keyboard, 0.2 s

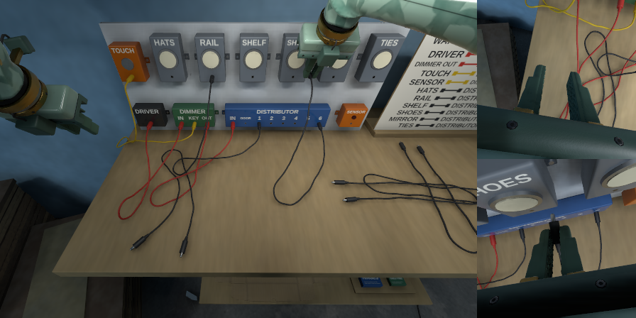R 180 225 530, -2 86 51, 100 2 -1, 10. L -316 264 353, 0 86 52, 100 1 0, 27. Base. Head 0 45. Camera 470, 0 71 71, 100 0 0

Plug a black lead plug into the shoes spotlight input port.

R> a3 f1 x10
